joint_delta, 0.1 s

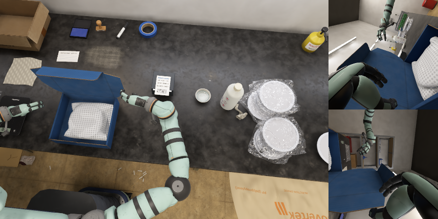R joints 68 79 -57 83 -18 54 37, 607 -250 277, 66 52 -53, -20 81 55, 36, tips 13 15 104, 18 63 105, 4 64 105. L joints 47 74 -34 117 92 -32 -18, 533 172 202, 54 -27 -80, -28 84 -47, 36, tips 13 -15 104, 17 -63 105, 3 -63 105. Torso joints 212. Base. Camera 194 -451 1185, 36 4 -93, 10 -100 0

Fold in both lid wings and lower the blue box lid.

R531466486432428588429500t500500500i500500500m500500500 L473490558427732455200499t500500500i500500500m500500500 B500500500
